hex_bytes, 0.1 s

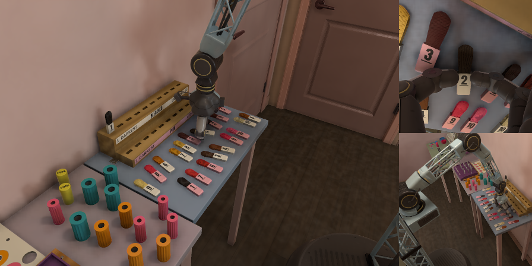R 45 655 886, 1 100 8, 17 -8 98, 16, tips 0 -22 158, 30 120 161, 0 17 160, -30 122 159. Camera 1464, 3 60 80, 100 -5 0

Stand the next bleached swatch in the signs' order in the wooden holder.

8007FC7F27F38017FFFF58008137FC8007DC81C8008008008007E4812
